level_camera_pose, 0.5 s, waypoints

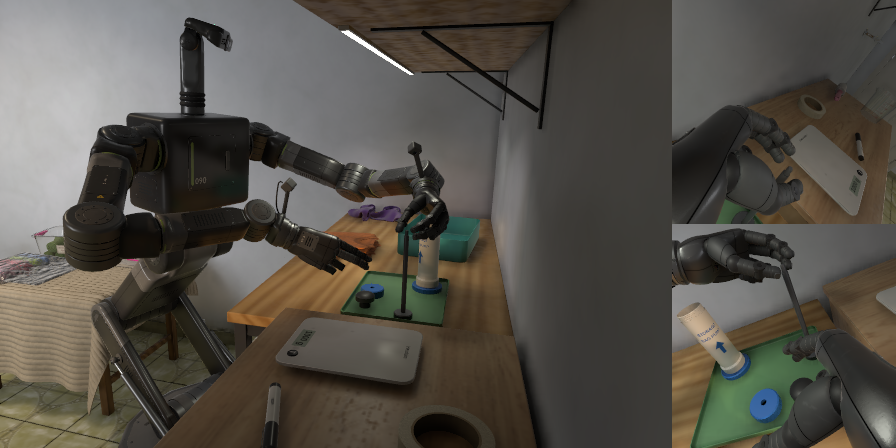R 24 322 1006, 54 56 63, 76 1 -66, 96, tips 15 -12 123, 24 106 124, 6 106 126, -10 40 66, -21 39 59. L 153 236 924, -67 47 -58, -66 0 76, 26, tips 15 -26 125, 24 -67 125, 6 -67 125, -10 -40 66, -22 -39 59. Base. Camera 437, 0 24 97, 100 -1 0
R506581501554556563576501434096t500500500i500500500m500500500r500500500l500500500 L538559481433547442434500576026t500500500i500500500m500500500r500500500l500500500 B500500500

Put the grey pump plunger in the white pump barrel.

R506581502r500501500 L538564481433547442435500576025t500499499i500501500l500500499
